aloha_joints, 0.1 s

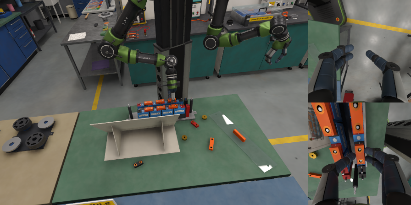R joints -61 -49 126 -40 -77 -88, 174 -187 124, -2 0 -100, -93 37 2, 20, tips 0 -18 145, 12 19 146, -12 20 146. L joints 33 -12 130 -24 -86 -146, 337 440 266, 0 0 -100, 31 95 0, 29, tips 0 24 145, 12 -22 146, -12 -22 146. Torso joints 813. Base. Camera 862 -603 859, -67 28 -69, 45 89 -7
[0.577, -0.202, 2.271, -0.414, -1.499, -2.555, 0.23, 0.000, 0.024, 0.145, 0.012, -0.022, 0.146, -0.012, -0.022, 0.146, -1.072, -0.850, 2.207, -0.697, -1.340, -1.528, 0.16, 0.000, -0.018, 0.145, 0.012, 0.019, 0.146, -0.012, 0.020, 0.146, 0.813, 0.000, 0.000, 0.000]

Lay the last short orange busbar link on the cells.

[0.579, -0.203, 2.272, -0.414, -1.498, -2.556, 0.23, 0.000, 0.024, 0.145, 0.012, -0.022, 0.146, -0.012, -0.023, 0.146, -0.956, -0.846, 2.289, -0.678, -1.363, -1.650, 0.23, 0.000, -0.025, 0.145, 0.012, 0.024, 0.146, -0.012, 0.024, 0.146, 0.813, 0.000, 0.000, 0.000]
